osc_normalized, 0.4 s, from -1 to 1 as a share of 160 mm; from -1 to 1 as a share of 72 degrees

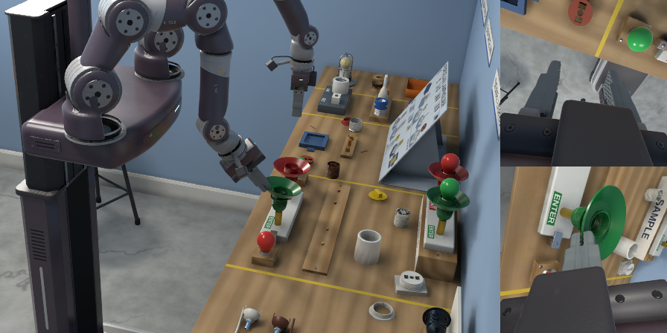R 389 46 945, 50 36 -79, 64 46 62, 2. L 391 447 989, 0 0 -100, 14 -99 0, 54. Base. Camera 690 -1415 1792, -20 86 -47, 97 25 5

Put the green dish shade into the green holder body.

[0.002, 0.000, -0.043, 0.038, -0.045, 0.001, 0.99, 0.000, 0.000, 0.000, 0.000, 0.000, 0.000, -0.15, 0.000, 0.000, 0.000]
